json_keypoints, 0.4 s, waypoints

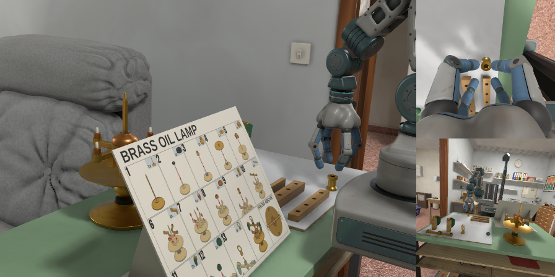R 300 -230 88, 0 0 -100, -71 71 0, 42, tips 0 -30 157, 28 0 156, 0 30 158, -37 0 161. Base. Camera -136 1074 498, 52 -81 -26, -84 -55 4
{"arm": {"points": [300.3, -229.7, 208.3, 322.4, -252.1, 88.4, 278.6, -208.5, 88.1], "thumb": [0.0, -30.5, 157.4], "index": [28.4, 0.0, 156.1], "middle": [0.0, 30.3, 157.7], "ring": [-37.0, 0.0, 161.2]}, "base": [0.0, 0.0, 0.000]}

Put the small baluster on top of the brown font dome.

{"arm": {"points": [299.4, -229.6, 198.4, 321.2, -251.8, 78.5, 277.9, -208.6, 78.3], "thumb": [0.0, -31.0, 157.6], "index": [30.1, 0.0, 157.1], "middle": [0.0, 30.4, 157.6], "ring": [-31.6, 0.0, 158.1]}}
